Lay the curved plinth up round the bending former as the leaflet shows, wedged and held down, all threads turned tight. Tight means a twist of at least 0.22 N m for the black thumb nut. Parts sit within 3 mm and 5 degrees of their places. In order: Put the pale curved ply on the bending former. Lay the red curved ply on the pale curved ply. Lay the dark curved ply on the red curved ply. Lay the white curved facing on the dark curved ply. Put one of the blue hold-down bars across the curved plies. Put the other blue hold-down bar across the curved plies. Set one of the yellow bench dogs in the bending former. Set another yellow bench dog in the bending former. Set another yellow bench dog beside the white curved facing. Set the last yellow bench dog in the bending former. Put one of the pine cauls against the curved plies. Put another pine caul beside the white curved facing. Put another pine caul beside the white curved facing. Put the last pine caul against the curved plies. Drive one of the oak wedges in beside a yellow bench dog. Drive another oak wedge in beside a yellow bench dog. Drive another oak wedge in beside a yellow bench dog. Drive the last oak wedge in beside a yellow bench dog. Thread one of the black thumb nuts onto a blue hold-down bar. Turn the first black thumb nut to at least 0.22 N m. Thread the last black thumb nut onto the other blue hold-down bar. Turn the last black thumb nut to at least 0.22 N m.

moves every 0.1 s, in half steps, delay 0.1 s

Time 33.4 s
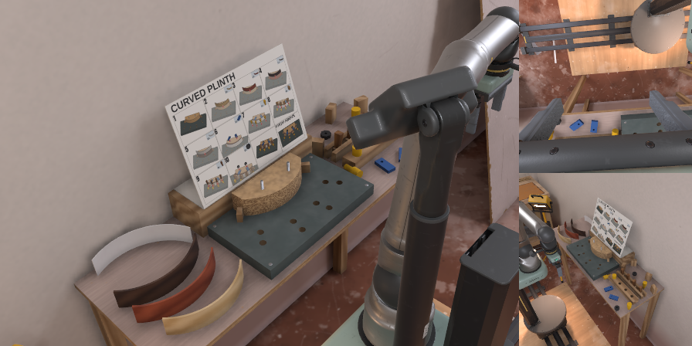C538 R617690529500600500430500428110e566629455

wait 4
R493480495500498500460
R478464488500492500460
R446472472500484500460
R415488453500474500460
R397494442500468500474e431496424
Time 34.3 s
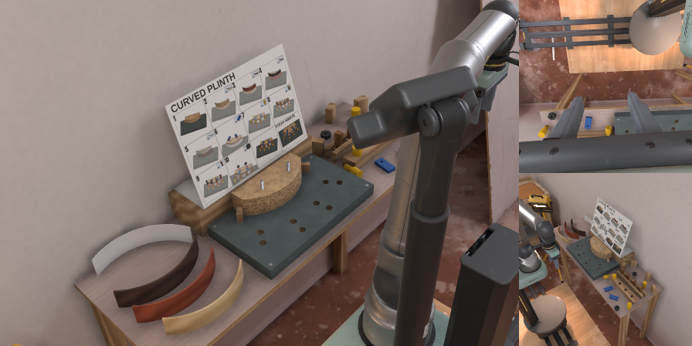C538 R609685525500600500437500422030e559627446

R393496441500468500500e427502423
R393496441498468500500e433510422
R391496439500466502500e440516419
R391498439500468502500
R391500441498470500500e452524422
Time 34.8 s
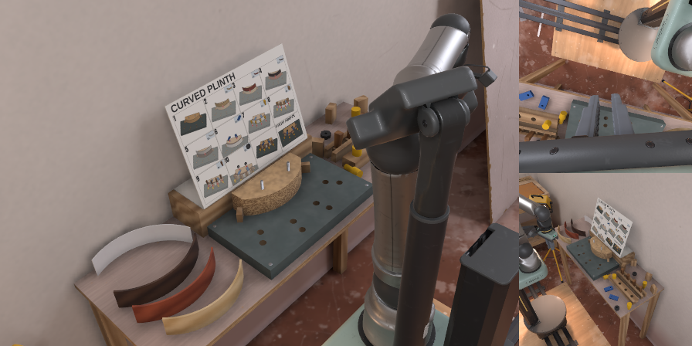C538 R579684508500600501464501407015e541630423

R391506443498470500500e445530426
R388516444500470502500e448534431
R390524449500470502500e456536433
R391532451498470502500e465538436
R393540453498470502500e479536441
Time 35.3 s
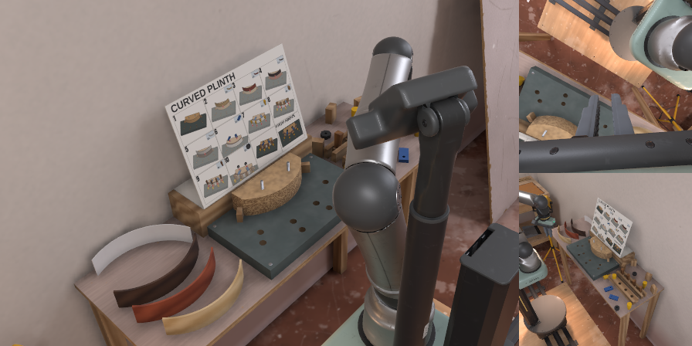C538 R549688493501600500492501400015e528640404

R394548456500470502500e480536445
R398556460500468502500e472536452
R399562465500470502500e469538460
R402568469500472502500e476534467
R404574472500474502500e477530473
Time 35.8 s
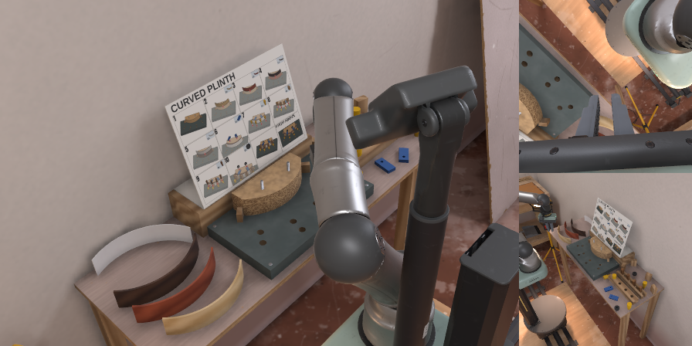C538 R521703482501600500520500402015e521650391

R406578472500474502500e484522479
R406578472500476502500e494514487
R406576472500476502500e495510493
R405576474500476502500e490506500
R405576474502476502500e483506505
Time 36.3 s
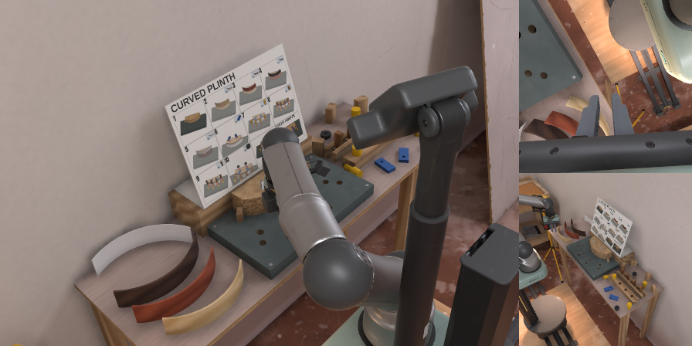C538 R495724474501600500543499410015e517655388

R406576472502476502500e476508508
R404576472500476502500e468514510
R406576472500476502500e459520513
R411570475499478504500e457524510
R419562477499480504500e458526508
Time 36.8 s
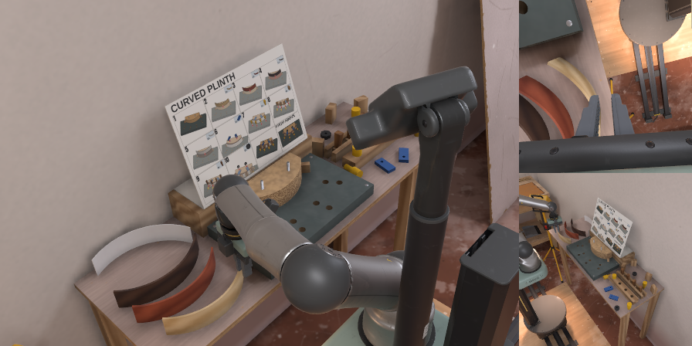C538 R470746467502600500562499422015e507660390

R438548482500484502500
R458532488500490502500
R477514494
hold
hold
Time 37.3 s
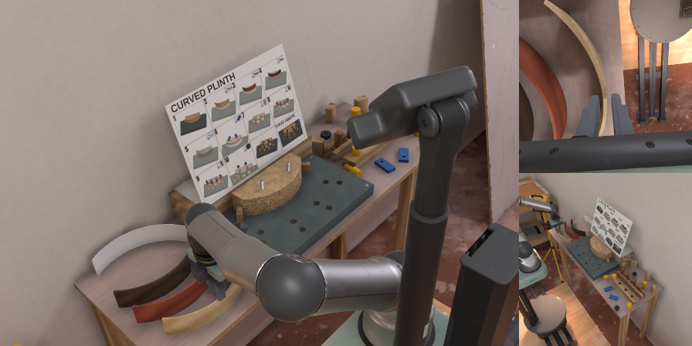C538 R458755463501600500570500428015e501664391

R500500500
R500502500
R498510500
R498518500
R498526500
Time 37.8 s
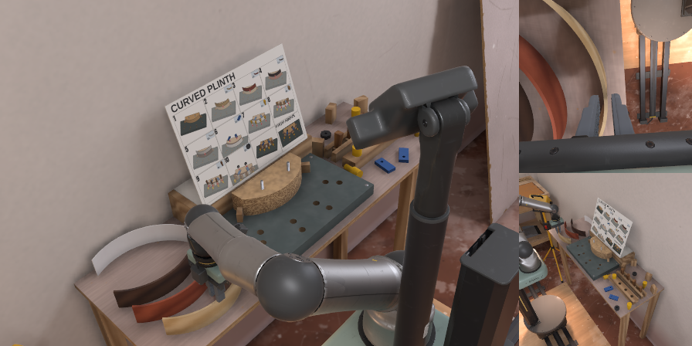C538 R458757463500600500570500428015e501665391

R500530500
R500524500
R500516500
R500508500
hold
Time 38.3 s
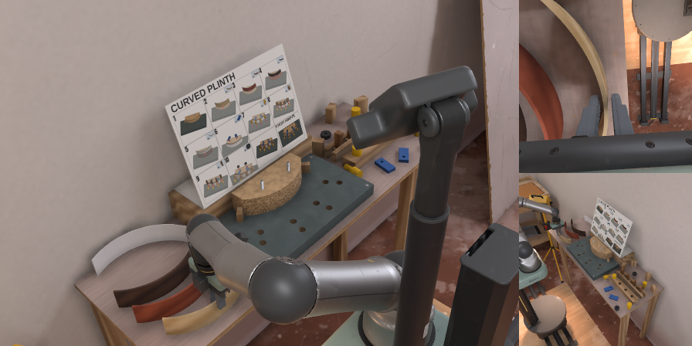C538 R458763463500600500570500428015e498666392

hold
hold
R500500500500498500485
hold
hold
R500500500
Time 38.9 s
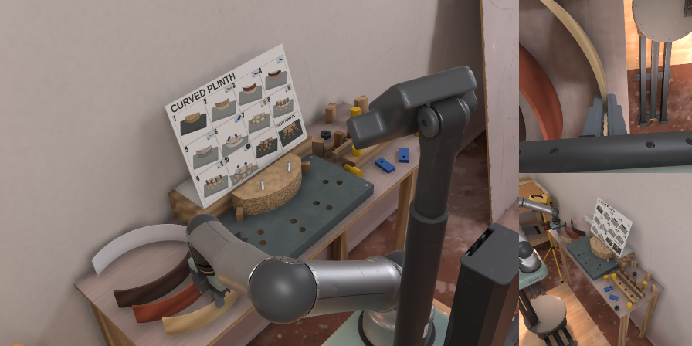C538 R458763463500600500570500429004e498666392

R500488500
R500466500e513490494
R512446510e520480500
R533438529e524468511
R557450552e520462526
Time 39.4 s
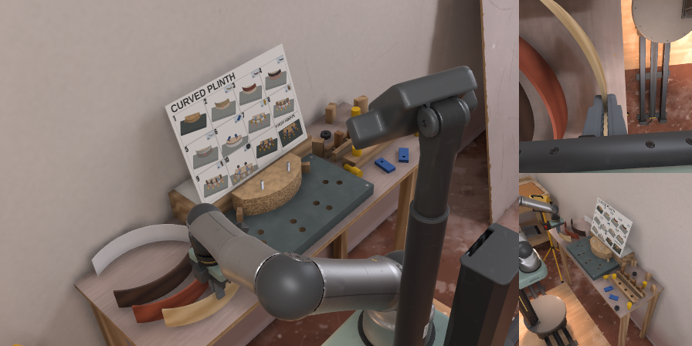C538 R461753466500600500570500429004e503662392

R577472567e509464538
R585488579e499468549
R586492583e493470558
R581494587e489472567
R576496592502498500500e485474579
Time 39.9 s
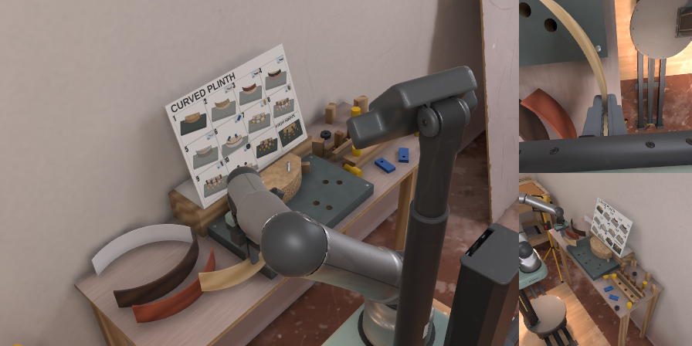C538 R483748487500600500570500429004e503652407

R569500597e481478588
R562502601e478486598
R554502604e476494603
R549504607500498498500e478500608
R545506608e480508608
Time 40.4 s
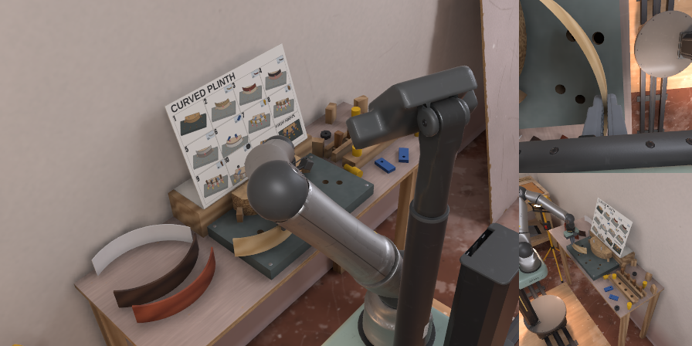C538 R500749515500600500571500430004e497649435

R539506607e482516605
R529506603e483522599
R516510597e483528588
R503510580e487528571
R497506557e491522549
